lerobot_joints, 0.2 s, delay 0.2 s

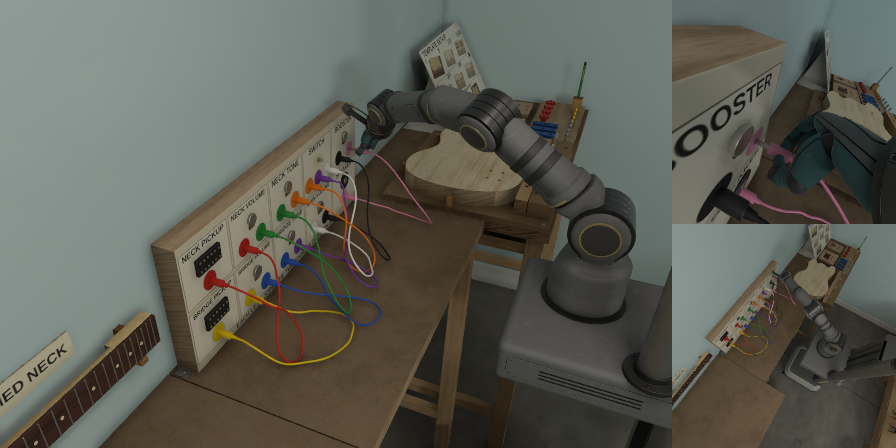R joints -2 49 -38 70 6 34 81, 624 -277 156, 47 6 -88, -3 -100 -9, 3, tips 15 27 91, 15 47 92, 5 38 53. Torso joints 588. Base. Camera 100 959 797, 37 -76 -53, -90 -43 -2
{"j1.pos": -1.5, "j2.pos": 49.3, "j3.pos": -38.5, "j4.pos": 69.6, "j5.pos": 5.9, "j6.pos": 34.2, "j7.pos": 81.2, "grip.pos": 3, "thumb_x.pos": 14.9, "thumb_y.pos": 27.0, "thumb_z.pos": 90.6, "index_x.pos": 15.4, "index_y.pos": 46.8, "index_z.pos": 92.1, "middle_x.pos": 5.3, "middle_y.pos": 37.7, "middle_z.pos": 53.0, "t1.pos": 587.6, "forward.pos": 0.0, "left.pos": 0.0, "turn_left.pos": 0.0}

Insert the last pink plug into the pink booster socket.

{"j1.pos": -0.3, "j2.pos": 52.2, "j3.pos": -37.9, "j4.pos": 64.5, "j5.pos": 6.4, "j6.pos": 36.2, "j7.pos": 81.9, "grip.pos": 0, "thumb_x.pos": 18.8, "thumb_y.pos": 51.1, "thumb_z.pos": 75.0, "index_x.pos": 21.5, "index_y.pos": 24.3, "index_z.pos": 72.6, "middle_x.pos": 5.3, "middle_y.pos": 37.2, "middle_z.pos": 53.3, "t1.pos": 587.5, "forward.pos": -0.2, "left.pos": 0.0, "turn_left.pos": 0.0}
